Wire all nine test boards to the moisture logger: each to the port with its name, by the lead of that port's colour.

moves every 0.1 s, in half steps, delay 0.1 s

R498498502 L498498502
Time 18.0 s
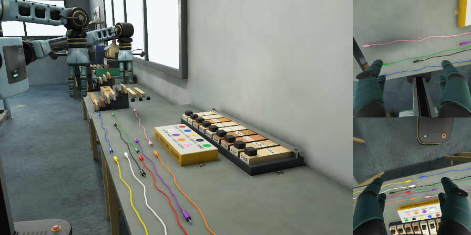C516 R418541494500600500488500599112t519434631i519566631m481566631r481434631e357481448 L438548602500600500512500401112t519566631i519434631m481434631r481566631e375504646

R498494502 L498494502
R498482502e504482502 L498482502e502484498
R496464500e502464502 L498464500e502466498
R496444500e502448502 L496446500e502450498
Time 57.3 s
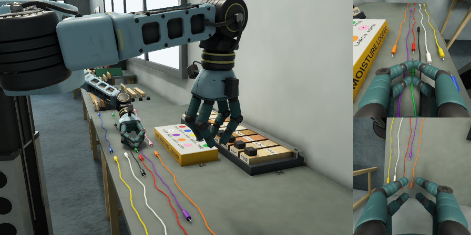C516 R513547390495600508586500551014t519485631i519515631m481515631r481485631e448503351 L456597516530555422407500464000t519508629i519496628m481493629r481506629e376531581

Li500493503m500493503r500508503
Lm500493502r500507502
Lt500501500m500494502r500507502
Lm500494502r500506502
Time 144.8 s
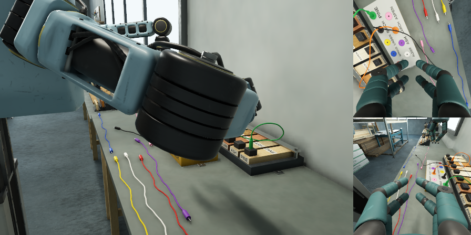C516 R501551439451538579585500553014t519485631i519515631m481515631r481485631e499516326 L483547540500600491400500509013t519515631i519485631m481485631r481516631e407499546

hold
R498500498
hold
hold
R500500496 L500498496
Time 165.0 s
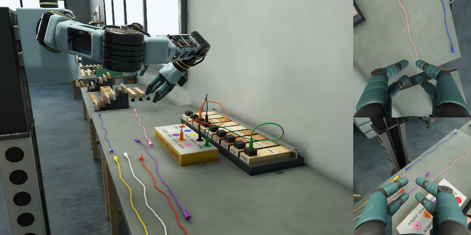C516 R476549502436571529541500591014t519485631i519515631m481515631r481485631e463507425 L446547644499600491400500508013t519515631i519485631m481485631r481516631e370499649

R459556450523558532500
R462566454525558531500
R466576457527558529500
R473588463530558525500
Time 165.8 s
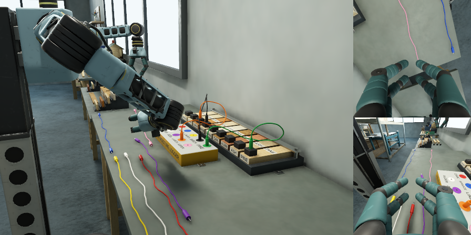C516 R466572489456533583588500547014t519485631i519515631m481515631r481485631e443504409 L446547644499600492400500508013t519515631i519485631m481485631r481516631e370499649

R494532497506512503500e498522504
R496530498506512503500e486534499
R496532496506512503500e480542498
R496540496e480546500
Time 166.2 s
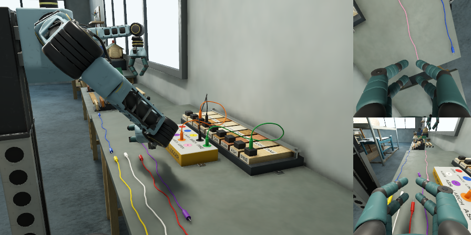C516 R465578489463528588592500539014t519485631i519515631m481515631r481485631e442507409 L446547644499600492400500508013t519515631i519485631m481485631r481516631e370499649

R496550496
R496546498502502500500
R498536500
R498522500
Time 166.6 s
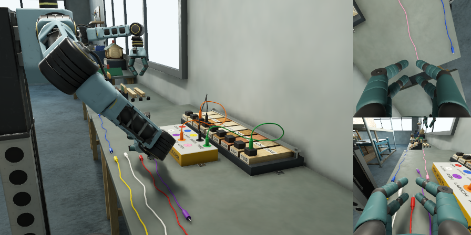C516 R465585488466526590594500535014t519485631i519515631m481515631r481485631e440515410 L446547644499600492400500508013t519515631i519485631m481485631r481516631e370499649

R498512500
R498506500
hold
R498502500
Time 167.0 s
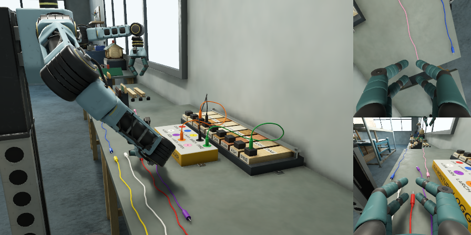C516 R465588488466526590594500535014t519485631i519515631m481515631r481485631e439518411 L446547644499600492400500508013t519515631i519485631m481485631r481516631e370499649

hold
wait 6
R498504502500502500500
R498510502500504500500
R496522502500508500500e488520503
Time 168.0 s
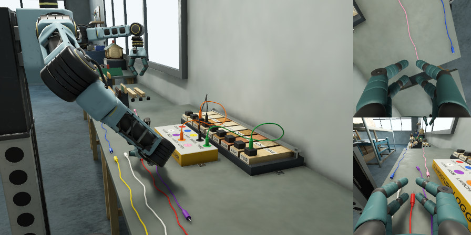C516 R465589489467526591594500535014t519485631i519515631m481515631r481485631e439519411 L446547644499600492400500508013t519515631i519485631m481485631r481516631e370499649

R496530500500510500500e480526502
R496534500500510500500e481532506
R498534500e485532509
R498526500e489528509
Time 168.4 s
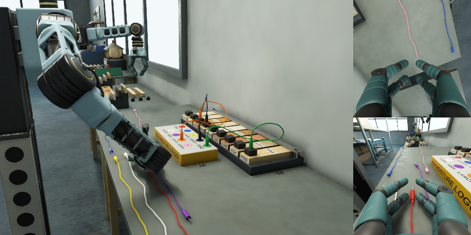C516 R465594489471526592595500530014t519485631i519515631m481515631r481485631e437523411 L446547644499600492400500508013t519515631i519485631m481485631r481516631e370499649

R500518498e489522507
R498510500e492514503
Re492510501
R498502500
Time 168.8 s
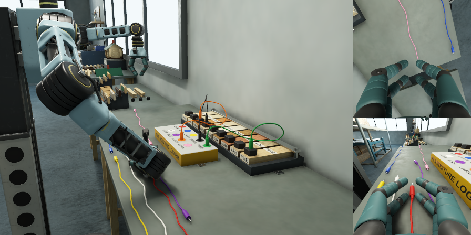C516 R465597489472526592596500529014t519485631i519515631m481515631r481485631e435527413 L446547644499600492400500508013t519515631i519485631m481485631r481516631e370499649

hold
hold
hold
Rm500484495r500516495
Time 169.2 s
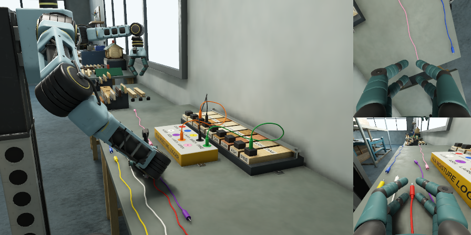C516 R465597489472526592596500529014t519485631i519515631m481515631r481485631e435527413 L446547644499600492400500508013t519515631i519485631m481485631r481516631e370499649

Rm500482494r500518494
Rm500485495r500516495
Rm499490496r499511496
Rm498490496r499511496
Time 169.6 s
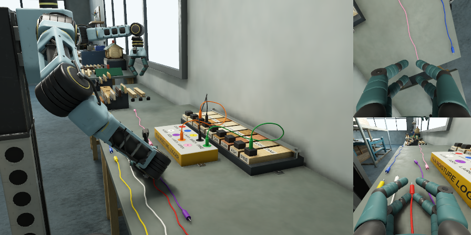C516 R465597489472526592596500529014t519485631i519515631m481509630r481491630e435527413 L446547644499600492400500508013t519515631i519485631m481485631r481516631e370499649

Rm498490496r499510496
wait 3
Re490508501
Re474522504
Re457538508
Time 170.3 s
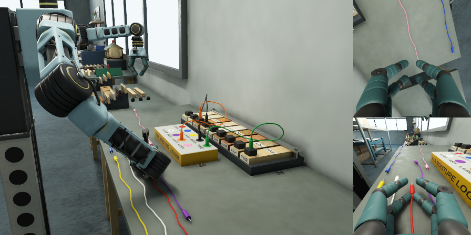C516 R465597489472526592596500529014t519485631i519515631m481509630r481491630e434528413 L446547644499600492400500508013t519515631i519485631m481485631r481516631e370499649

R498500502e445548513
Re440556520
Re437560528
Re438564538
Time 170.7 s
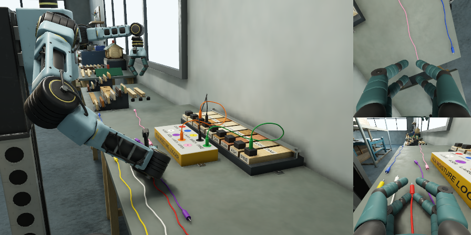C516 R465597489472526592596500529014t519485631i519515631m481509630r481491630e426535415 L446547644499600492400500508013t519515631i519485631m481485631r481516631e370499649

Re439566548
R498500498e442566559
Re450564566
R498494500e465544551
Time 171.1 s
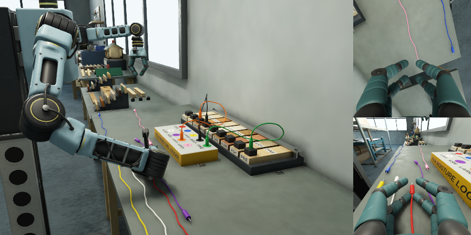C516 R465597489472526592596500529014t519485631i519515631m481509630r481491630e416546422 L446547644499600492400500508013t519515631i519485631m481485631r481516631e370499649

R498484500e479520526
R498464500
R498444500496498498500
R500414504484496495500
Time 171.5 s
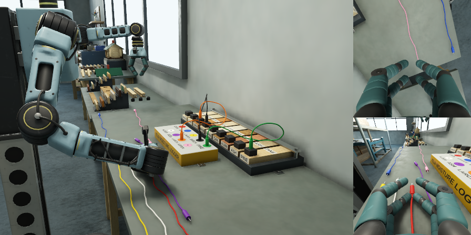C516 R465594489472526592596500529014t519485631i519515631m481509630r481491630e411551428 L446547644499600492400500508013t519515631i519485631m481485631r481516631e370499649

R501388510471492489500
R504366524457488486500
R508356539450484481500
R518362560444484479500
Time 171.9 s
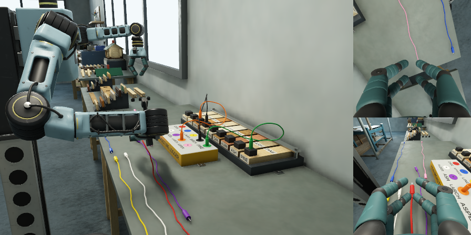C516 R466575491470545584594500534014t519485631i519515631m481509630r481491630e410544421 L446547644499600492400500508013t519515631i519485631m481485631r481516631e370499649

R525376577442482474500
R532404583446484475500
R534430584452488475500e667450536
R540452584454490476500e655488583
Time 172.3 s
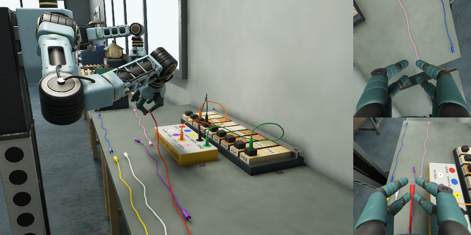C516 R470556504470574560590501544014t519485631i519515631m481509630r481491630e432533415 L446547644499600492400500508013t519515631i519485631m481485631r481516631e370499649

R545466597450488473500
R552476611447486469500e653496665
R555488622445484465500e642462674
R556498626443484462500e622428674
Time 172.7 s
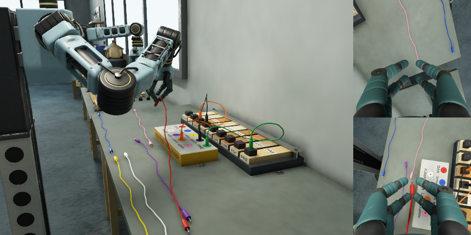C516 R479552520479592533587501550014t519485631i519515631m481509630r481491630e458532434 L446547643499600492400500508013t519515631i519485631m481485631r481516631e370499649

R556510628443482461500e596410676
R558522628446484459500e569396683
R562540626448484457500e537400684
R560558614454486459500e505426679
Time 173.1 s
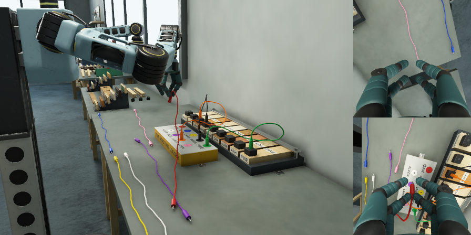C516 R489554542498600499581502558014t519485631i519515631m481509630r481491630e477519464 L446547644499600492400500508013t519515631i519485631m481485631r481516631e370499649

R546580583463488466500
R527592551476490476500
R512588519487494485500
R504572504
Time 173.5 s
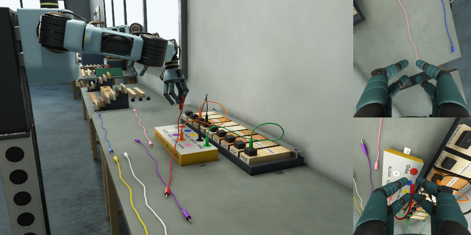C516 R497568555516596478577502563014t519485631i519515631m481509630r481491630e476511490 L446547644499600492400500508013t519515631i519485631m481485631r481516631e370499649

R500552498
R498534498
R498520498
R498510498
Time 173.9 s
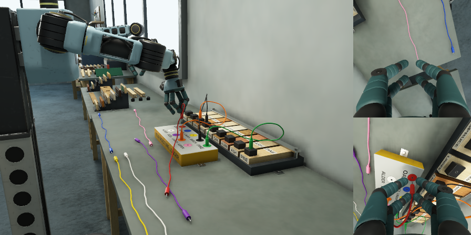C516 R498576556519595477577501564014t519485631i519515631m481509630r481491630e474515493 L446547644499600492400500508013t519515631i519485631m481485631r481516631e370499649

hold
R498502496
hold
hold
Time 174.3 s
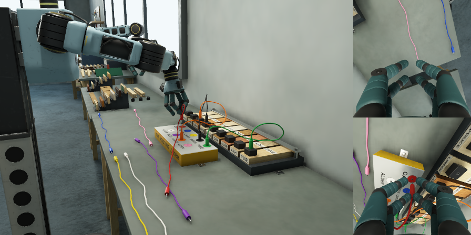C516 R497577556519595477577500564014t519485631i519515631m481509630r481491630e474516493 L446547644499600492400500508013t519515631i519485631m481485631r481516631e370499649

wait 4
R500498496
hold
hold
hold
R501508494
R503516492
R503518492
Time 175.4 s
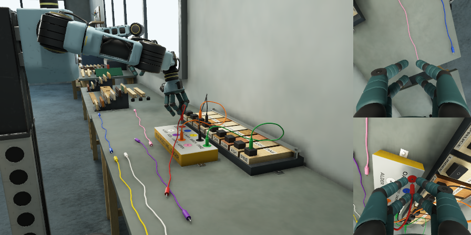C516 R498578555519596477577500564014t519485631i519515631m481509630r481491630e474516493 L446547644499600492400500508013t519515631i519485631m481485631r481516631e370499649

R501514494
R498510496
R498510498
R498510498
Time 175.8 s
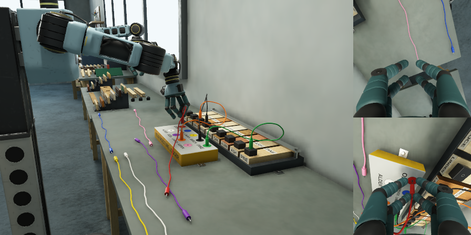C516 R498581555519595477577500564014t519485631i519515631m481509630r481491630e474517492 L446547644499600492400500508013t519515631i519485631m481485631r481516631e370499649

R498508498
hold
R498502496
hold
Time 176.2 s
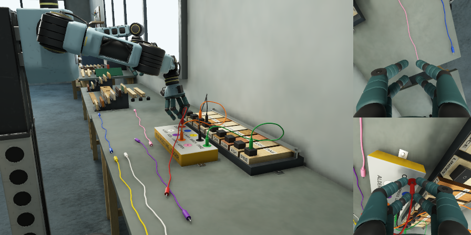C516 R498582555519595477577500564014t519485631i519515631m481509630r481491630e473518493 L446547644499600492400500508013t519515631i519485631m481485631r481516631e370499649

hold
R498504500
R496508504
R496512504
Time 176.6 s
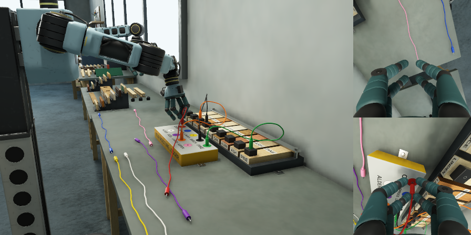C516 R498582555519595477577500564014t519485631i519515631m481509630r481491630e473518493 L446547644499600492400500508013t519515631i519485631m481485631r481516631e370499649

R496514500
R498518498
R500518496
R500520496
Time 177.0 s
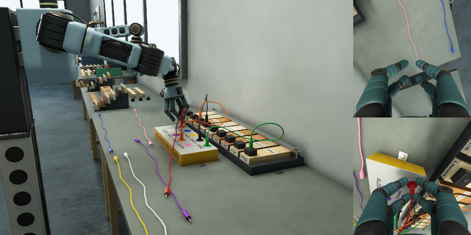C516 R498584556519595477577500564014t519485631i519515631m481509630r481491630e473519494 L446547644500600492400500508013t519515631i519485631m481485631r481516631e370499649

R500524496
R500528496
R500530496
hold
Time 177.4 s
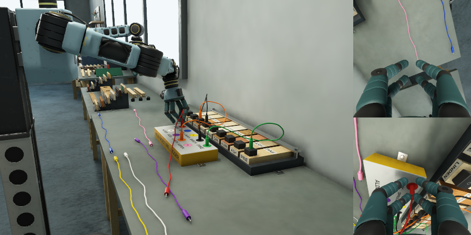C516 R498585555520595476577500564014t519485631i519515631m481508629r481491630e472519494 L446547644500600492400500508013t519515631i519485631m481485631r481516631e370499649

hold
R500514496
R500506496
R500498496
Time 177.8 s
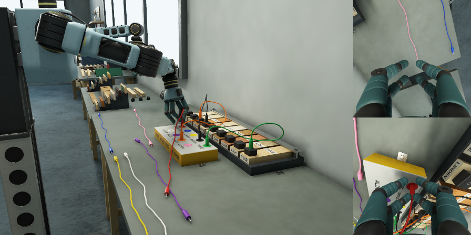C516 R498585555520595476577500564014t519485631i519515631m481509629r481491629e472520495 L446547644500600492400500508013t519515631i519485631m481485631r481516631e370499649

R500492496
R498490496
R498490498
R498492498502500500500
